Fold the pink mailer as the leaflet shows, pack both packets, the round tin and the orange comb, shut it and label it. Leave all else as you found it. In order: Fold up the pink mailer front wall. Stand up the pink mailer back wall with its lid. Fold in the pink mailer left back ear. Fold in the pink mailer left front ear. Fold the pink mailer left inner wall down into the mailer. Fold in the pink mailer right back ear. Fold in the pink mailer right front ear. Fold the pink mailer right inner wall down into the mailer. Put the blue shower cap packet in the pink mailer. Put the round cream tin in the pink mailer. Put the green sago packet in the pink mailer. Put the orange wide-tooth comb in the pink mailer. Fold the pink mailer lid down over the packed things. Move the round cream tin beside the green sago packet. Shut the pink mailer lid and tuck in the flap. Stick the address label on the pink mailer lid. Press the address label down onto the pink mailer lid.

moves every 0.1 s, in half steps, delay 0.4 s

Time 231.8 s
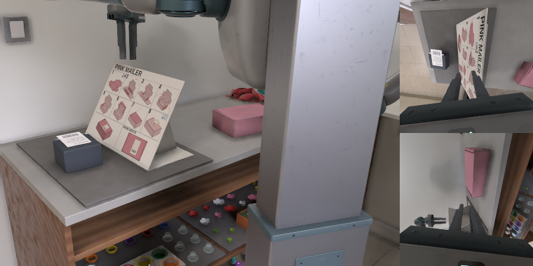C520 R581597574419522554502593465019e696523538 L436559581502597475563518576033e400496520

L399582450479462517500
L406588450481462518500
L410594451481462518500
L418600452481462518500
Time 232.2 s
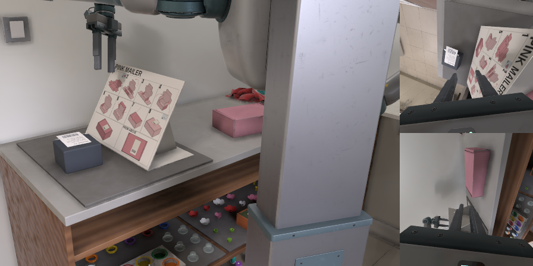C520 R581597574419522554502593464019e696523538 L417568572501593463544533584057e396496515

L427606452481462518503
L440612449484460520500
L452608449486462519500
L471578459491474514500
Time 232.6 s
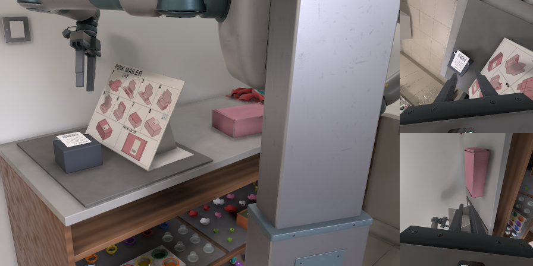C520 R581597574419522554502593464019e696523538 L402583565502588453521545586057e395503513

L484542475
L496514489499496504500
hold
hold
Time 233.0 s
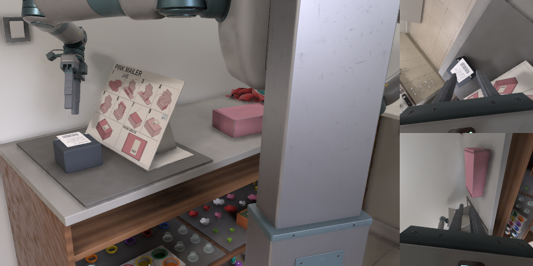C520 R581598574419523553502593464019e696523538 L392600557505584445498555584060e396513514

hold
hold
hold
hold
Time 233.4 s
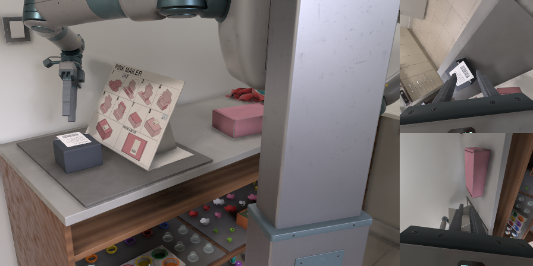C520 R581597574419522554502593465019e696523538 L391604555504583444493556583060e397516514

hold
L502498500
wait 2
L506518482500498500500
L510534469e495510487
L510544461
L507542464
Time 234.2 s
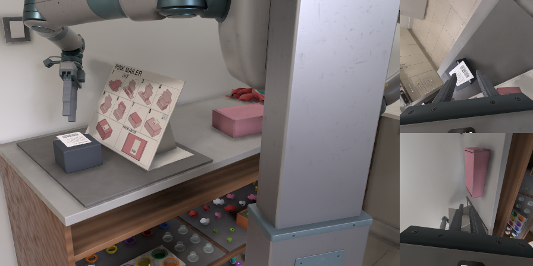C520 R581597574419522553502593464019e696523538 L391604555504583444493556583060e397516514

L504540469
L502536473
L502526479
hold
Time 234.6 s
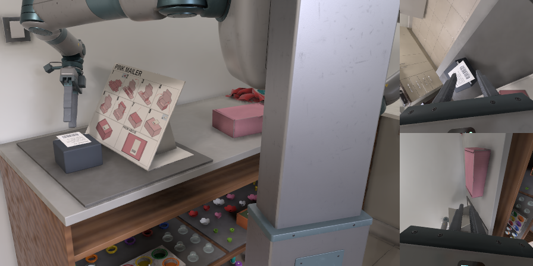C520 R581597574419522553502593465019e696523538 L392609551505583444493556583060e396517512

hold
hold
L502498498500500500460
L502498498500500500460
